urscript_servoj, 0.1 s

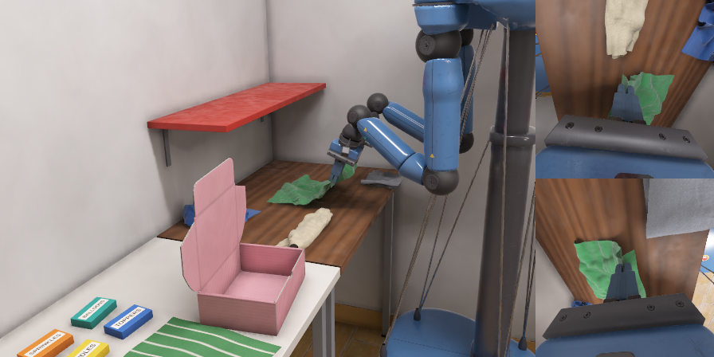R joints -20 -12 134 -7 -101 -73, 401 -130 121, 38 0 -93, -93 0 -38, 2. L joints -23 -11 133 -9 -102 -70, 399 114 121, 37 0 -93, 93 0 37, 2. Torso joints 687. Base. Camera -96 1639 642, 42 -86 -31, -91 -42 -5
servoj([-0.3450, -0.2017, 2.3398, -0.1264, -1.7680, -1.2769]) # right
rq_move(248) # right
servoj([-0.4059, -0.1840, 2.3266, -0.1503, -1.7873, -1.2228]) # left
rq_move(248) # left
set_torso([0.687])
set_base([0.000, 0.000, 0.0000])

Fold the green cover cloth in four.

servoj([-0.4071, -0.1871, 2.3273, -0.1520, -1.7804, -1.2218]) # left
rq_move(255) # left
set_base([0.000, 0.000, 0.0001])
